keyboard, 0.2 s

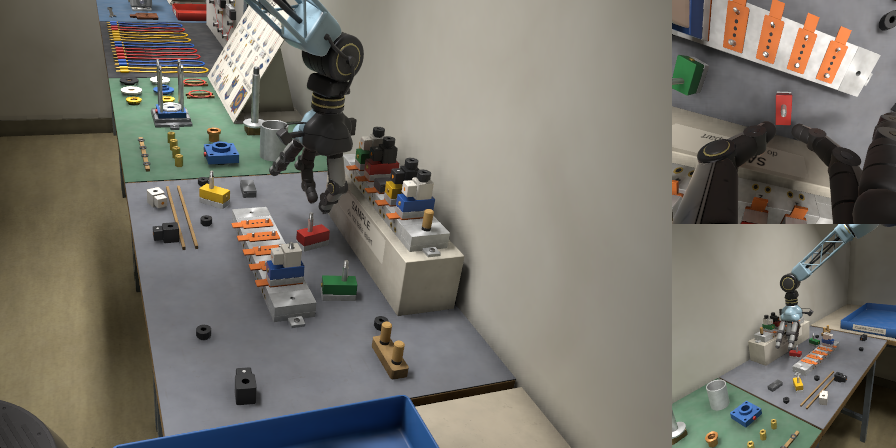R 18 575 1178, -1 100 -1, -55 0 83, 21, tips 0 -23 176, 30 122 159, 0 21 178, -30 124 157. Camera 681, 4 47 88, 100 -9 0

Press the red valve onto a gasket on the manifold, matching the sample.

-
